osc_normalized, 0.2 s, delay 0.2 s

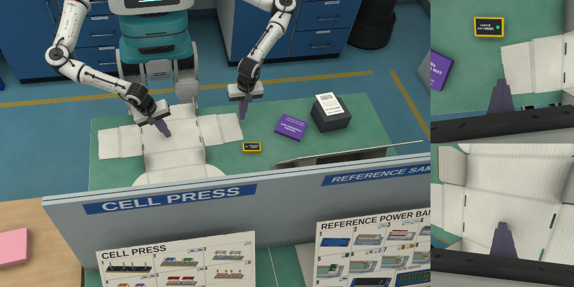R 484 -9 15, 0 34 -94, 2 -94 -34, 0. L 468 294 47, -1 0 -100, 0 -100 0, 0. Base. Camera 1465 -45 1272, -58 14 -81, 19 98 3

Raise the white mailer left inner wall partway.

[0.000, 0.000, 0.000, 0.000, 0.000, 0.000, 1.00, 0.005, 0.004, -0.002, 0.000, 0.000, 0.000, 1.00, 0.000, 0.000, 0.000]
